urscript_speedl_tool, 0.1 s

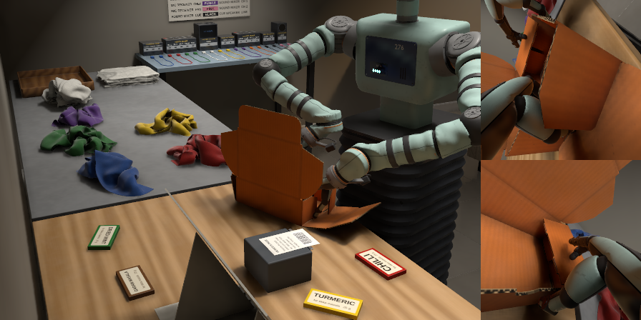R 115 622 1470, -25 97 -1, -96 -25 -13, 81, tips 11 6 104, 21 112 90, 3 91 97. L 179 671 1304, -27 93 -23, 75 6 -66, 0, tips 11 -24 103, 17 -34 102, 4 -34 103. Base. Camera 686, -1 37 93, 100 2 0

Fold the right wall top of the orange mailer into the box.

speedl(in_tool([0.000, 0.000, 0.000, 0.00, 0.00, 0.00]), a=5) # right
rq_move(38) # right
set_thumb([0.000, 0.000, 0.000]) # right
set_index([0.000, 0.000, 0.000]) # right
set_middle([0.000, 0.000, 0.000]) # right
speedl(in_tool([0.000, 0.000, 0.000, 0.00, 0.00, 0.00]), a=5) # left
rq_move(255) # left
set_thumb([0.000, 0.000, 0.000]) # left
set_index([0.000, 0.000, 0.000]) # left
set_middle([0.000, 0.000, 0.000]) # left
set_base([0.000, 0.000, 0.00])
